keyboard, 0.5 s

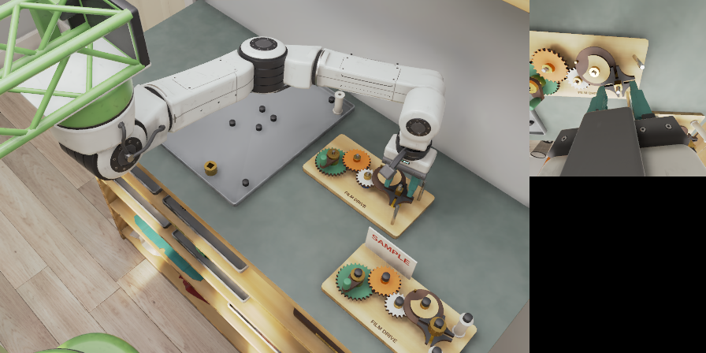R 282 1006 732, 0 100 0, 86 0 -51, 42. Base. Camera 1916, -1 80 60, 100 2 0

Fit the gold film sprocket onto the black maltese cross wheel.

> a74 r34 w19 e3
